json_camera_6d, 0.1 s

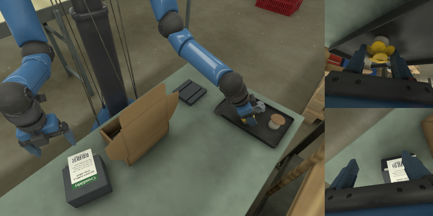R -337 120 604, 2 64 77, 93 -30 23, 94. L 352 35 771, 57 51 64, -3 -77 64, 51. Base. Camera 1476, -2 -64 -77
{"right": {"position": [-0.337, 0.120, 0.604], "rotation": [-0.377, -0.708, 0.598, 0.926, -0.300, 0.228], "gripper": 0.094}, "left": {"position": [0.352, 0.035, 0.771], "rotation": [-0.818, 0.383, 0.429, -0.025, -0.769, 0.639], "gripper": 0.051}, "base": [0.000, 0.000, 0.000]}

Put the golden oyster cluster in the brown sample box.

{"right": {"position": [-0.337, 0.120, 0.604], "rotation": [-0.377, -0.708, 0.598, 0.926, -0.300, 0.228], "gripper": 0.094}, "left": {"position": [0.352, 0.030, 0.765], "rotation": [-0.818, 0.383, 0.429, -0.025, -0.769, 0.639], "gripper": 0.048}, "base": [0.000, 0.000, 0.000]}
